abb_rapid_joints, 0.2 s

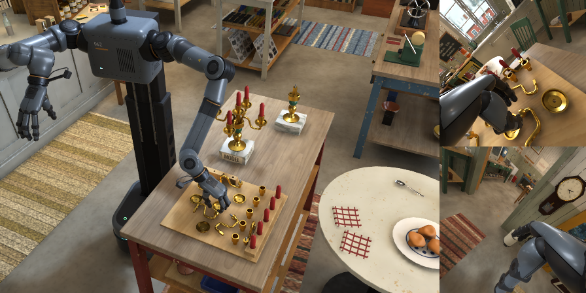R joints 78 44 -46 90 -124 92 -128, 605 -27 425, 0 0 -100, 100 0 0, 96, tips 17 -13 122, 29 106 123, 6 107 125, -18 107 121. L joints 64 81 -114 98 47 -62 138, 482 534 61, -5 4 -100, -16 -99 -3, 32, tips 17 -21 124, 26 -70 125, 6 -69 124, -13 -40 67. Torso joints 793. Base. Camera 1476 822 1205, -75 -20 -63, -26 96 0
T_ROB_R: MoveAbsJ [78.3,44.4,-45.8,89.9,-123.6,92.4,-127.7], vmax, fine, tool0;
T_ROB_R: g_MoveTo 96.0;
T_ROB_R: Set_thumb [16.9,-12.7,121.9];
T_ROB_R: Set_index [29.1,106.0,123.5];
T_ROB_R: Set_middle [5.6,107.0,124.6];
T_ROB_R: Set_ring [-18.0,106.8,121.1];
T_ROB_L: MoveAbsJ [64.3,80.9,-113.9,98.1,46.5,-61.7,138.5], vmax, fine, tool0;
T_ROB_L: g_MoveTo 31.9;
T_ROB_L: Set_thumb [17.1,-21.1,123.5];
T_ROB_L: Set_index [25.6,-69.6,124.8];
T_ROB_L: Set_middle [5.6,-69.3,124.3];
T_ROB_L: Set_ring [-13.1,-39.6,66.5];
Set_torso [792.8];
Set_base [0.0,0.0,0.0];

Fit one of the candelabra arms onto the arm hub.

T_ROB_R: MoveAbsJ [78.6,44.4,-45.6,89.7,-123.5,92.6,-127.9], vmax, fine, tool0;
T_ROB_L: MoveAbsJ [59.9,82.0,-107.8,98.6,45.4,-63.5,136.8], vmax, fine, tool0;
T_ROB_L: g_MoveTo 30.3;
T_ROB_L: Set_thumb [17.1,-22.4,123.5];
T_ROB_L: Set_index [25.6,-70.8,124.6];
T_ROB_L: Set_middle [5.6,-70.4,124.3];
T_ROB_L: Set_ring [-13.1,-40.7,66.6];
Set_torso [790.7];
